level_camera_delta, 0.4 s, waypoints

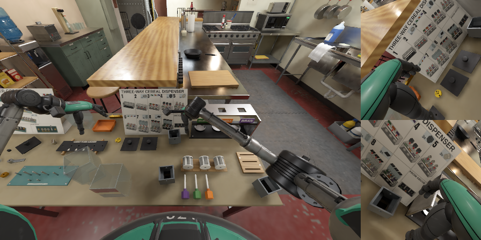R 26 469 429, -1 100 -1, -10 1 100, 80, tips 15 -1 125, 24 94 125, 7 95 126, -10 40 66, -22 39 59. L -386 393 367, -1 100 1, -43 0 -90, 96, tips 15 12 123, 21 -106 124, 4 -106 125, -13 -107 122, -28 -104 102. Base. Head 0 45. Camera 1458, 0 71 70, 100 0 0

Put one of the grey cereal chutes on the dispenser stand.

R437585517501496500499t500501500i500499501m500499500r500500499l501501499 L500500500 B500500500 E500500
